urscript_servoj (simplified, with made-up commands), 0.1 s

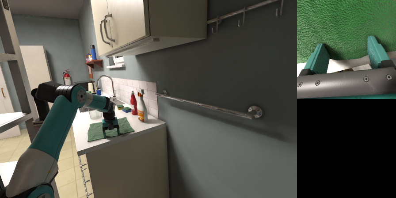R joints -72 39 83 -7 51 153, 380 431 927, -3 14 -99, 97 24 0, 75. Torso joints 597. Camera 569 -452 1345, 8 97 -23, 99 -10 -7
servoj([-1.2543, 0.6774, 1.4537, -0.1165, 0.8887, 2.6746])
rq_move(52)
set_torso([0.597])

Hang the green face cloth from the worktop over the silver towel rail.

servoj([-1.2545, 0.6830, 1.4586, -0.1150, 0.8783, 2.6728])
rq_move(79)
